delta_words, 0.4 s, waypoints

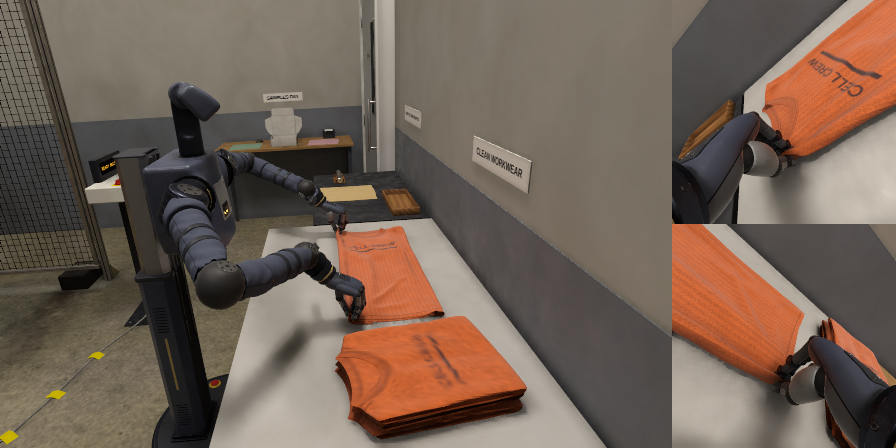R 12 649 1009, 6 100 0, 100 -6 5, 1, tips 16 34 125, 22 49 125, 7 51 126, -13 47 122, -28 49 110. L -21 650 1623, 10 100 0, -99 10 -5, 0, tips 16 -37 126, 23 -52 126, 3 -51 125, -13 -48 122, -28 -49 109. Base. Camera 1499, -2 36 93, 100 5 0

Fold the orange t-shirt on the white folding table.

R left 4 away 2 tipleft 1 open 62t499470499i499539501m497539500r500538500l500537500 L left 4 up 1 near 3 tipleft 1 open 59t500528499i499467500m501461500r499458500l499461501 B500500500
